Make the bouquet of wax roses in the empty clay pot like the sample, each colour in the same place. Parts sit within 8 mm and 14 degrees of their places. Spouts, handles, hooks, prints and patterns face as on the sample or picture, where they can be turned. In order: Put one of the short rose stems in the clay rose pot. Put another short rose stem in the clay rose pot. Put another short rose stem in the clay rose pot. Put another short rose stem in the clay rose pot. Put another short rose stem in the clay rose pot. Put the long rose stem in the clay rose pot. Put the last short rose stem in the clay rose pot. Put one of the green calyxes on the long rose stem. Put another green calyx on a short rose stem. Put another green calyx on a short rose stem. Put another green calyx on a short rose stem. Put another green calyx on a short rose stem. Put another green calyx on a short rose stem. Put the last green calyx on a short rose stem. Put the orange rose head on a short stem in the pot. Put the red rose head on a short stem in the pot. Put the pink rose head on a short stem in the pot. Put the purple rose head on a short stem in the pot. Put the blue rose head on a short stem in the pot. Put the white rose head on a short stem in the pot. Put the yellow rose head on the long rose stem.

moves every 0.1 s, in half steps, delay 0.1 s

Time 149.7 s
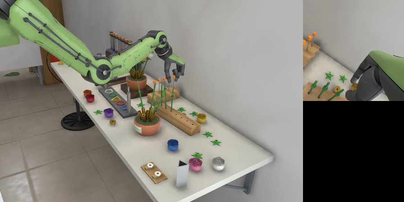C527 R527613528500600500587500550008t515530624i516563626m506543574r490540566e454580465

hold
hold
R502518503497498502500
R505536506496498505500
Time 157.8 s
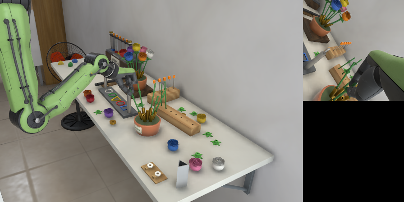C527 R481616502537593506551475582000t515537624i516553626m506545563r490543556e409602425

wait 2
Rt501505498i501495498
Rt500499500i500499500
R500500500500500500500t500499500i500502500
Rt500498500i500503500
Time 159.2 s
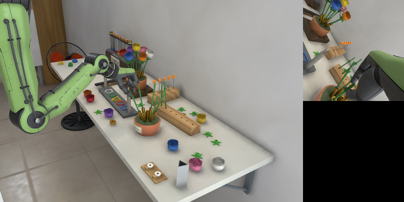C527 R481616502537593506551474582006t515532625i515563626m507543571r490541564e409602425

Rm500500502
hold
hold
R494480499
R487458500t500498500i500502500
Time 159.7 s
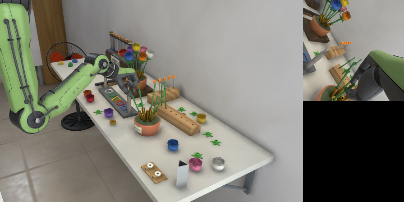C527 R481616502537593506552475582005t515533625i515561626m507543574r490541566e409602425

R491444507502502503500
R505442519505506506500t500498500
R537450545505514516500
R567462567504520525500
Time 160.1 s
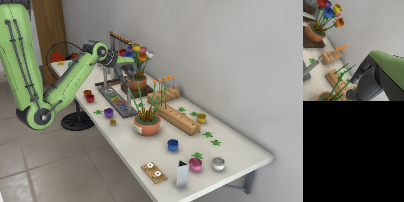C527 R481604504534594507555474580008t515531625i515563626m507543574r490541566e412603430

R589486578497518528500
R597508579490516526500
R598518573490514523500
R596520567493516521500
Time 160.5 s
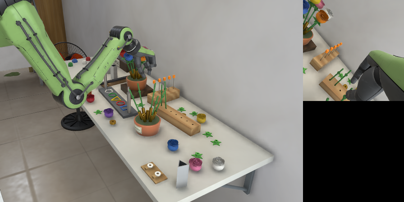C527 R499603521515599500569490572008t515530625i515563626m507543574r490541566e432596453

R591516558498518517500
R584510549503520513500
R565506535506518508500
R546504523506514505500
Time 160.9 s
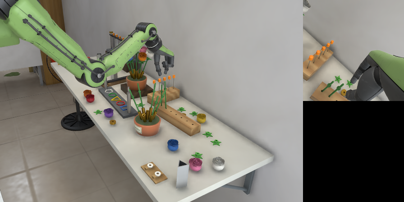C527 R517606533502600498578500562008t515530625i515563626m507543574r490541566e448583468

R522504508504508502500
R507502499
hold
hold
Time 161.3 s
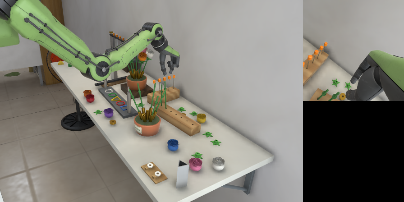C527 R521606535500600500581500558008t515530625i515563626m507543574r490541566e452579470

R495510504499494496500
R489524506497486492500
R485540507497484492500
R485552504497486492500
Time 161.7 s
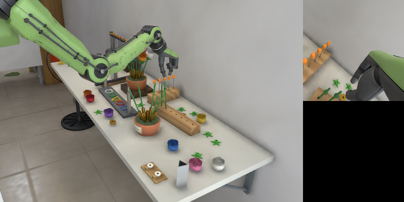C527 R520610536504600499578498563008t515530625i515563626m507543574r490541566e451580470

R491550502496490495500
R498542501499496498500
R501530502
R500524500
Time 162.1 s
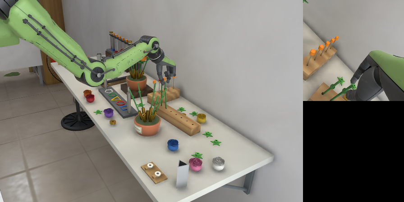C527 R519619536506600497574497567008t515530625i515563626m507543574r490541566e448583469

R500514500
hold
hold
Rt500505500i500495500
Rt500506500i500494500
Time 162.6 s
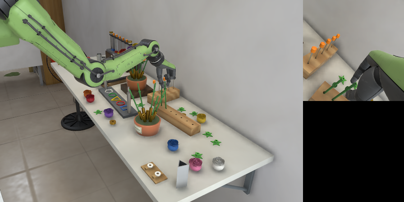C527 R519622536506600498574497567008t515530625i515563626m507543574r490541566e447583468

Rt500506500i500493500
Rt500506500i501493500
Rt500505500i501493500
Rt500505500i501494499
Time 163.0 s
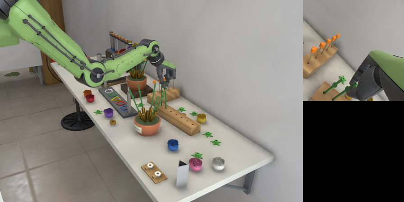C527 R519622536506600498574497567000t515537625i516556627m507543574r490541566e447583468

Rt501504498i501494498
Rt501510496i501492497m500500498r500500498
Rt502514494i502489495m500500497r500500497
Rt502516494i502491496m500500497
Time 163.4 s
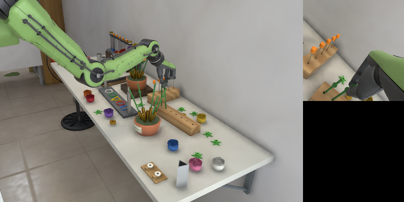C527 R519622536506600498574497567000t515536625i517551626m507543573r490541565e448583468

Rt502514495i501492496m500500497r500500497
Ri501493497m500500497r500500497
hold
R500496500i501493497m500500497r500500497
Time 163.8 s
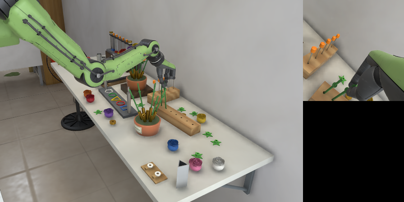C527 R519622536506600498574497567000t515536625i517551625m507544569r490541561e447583468

R500482500
R498466501m500500497r500501497
R496454501
R496446501m500500497r500501498
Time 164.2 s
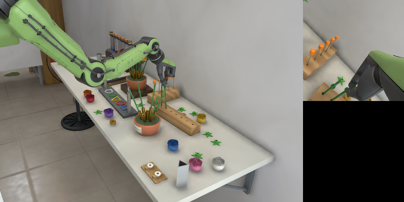C527 R518617536506600498574497567000t515536625i517551625m507544566r490541558e448583469

R497452502
R497464502
R498482501t503515495m500501499r500501499
hold
